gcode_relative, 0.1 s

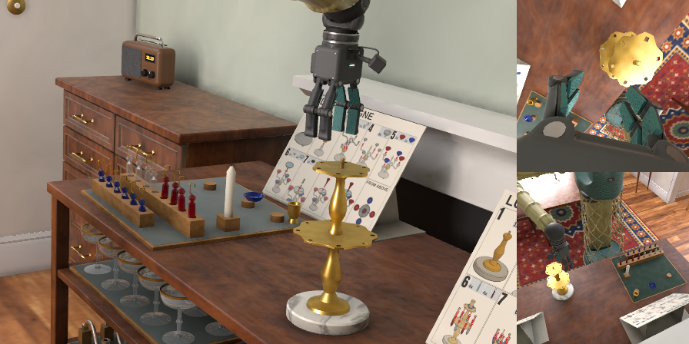R 765 -487 337, 0 0 -100, -93 -36 0, 75. Base. Camera -112 -1728 657, 49 83 -26, 87 -49 7

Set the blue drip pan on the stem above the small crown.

G91 G1 X6.2 Y21.9 Z-8.5 A-0.1 B0.1 C1.4 S73.8
